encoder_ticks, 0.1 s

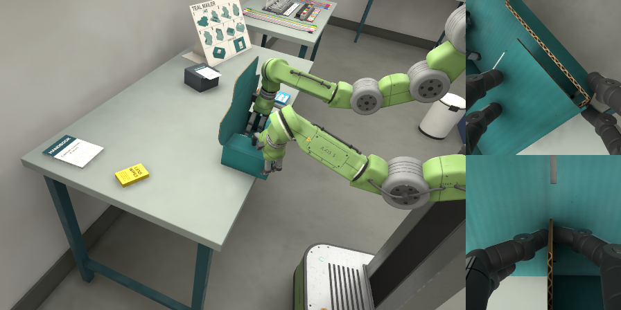R joints 6 12 33 54 34 -115 -46, 577 -272 818, 7 -9 -99, 22 97 -7, 0, tips 18 1 139, 18 14 144, -18 75 147, -18 -38 146. L joints -14 3 37 65 64 -112 -7, 539 -31 873, 10 -49 -87, -46 75 -48, 78, tips 18 48 147, 18 -46 147, -18 -51 146, -18 48 147. Torso joints 730. Base. Camera 597 738 1506, 4 -76 -65, -98 -17 13
2120,2181,2424,2659,2433,736,1526,0,18,1,139,18,14,144,-18,75,147,-18,-38,146,1894,2087,2465,2790,2772,774,1971,78,18,48,147,18,-46,147,-18,-51,146,-18,48,147,730,0,0,2048

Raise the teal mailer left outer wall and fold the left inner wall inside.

2097,2205,2389,2627,2381,756,1538,0,18,10,133,18,0,139,-18,72,149,-18,-38,147,1855,2117,2462,2767,2710,736,1968,77,18,45,147,18,-47,147,-18,-47,147,-18,47,147,729,0,0,2048
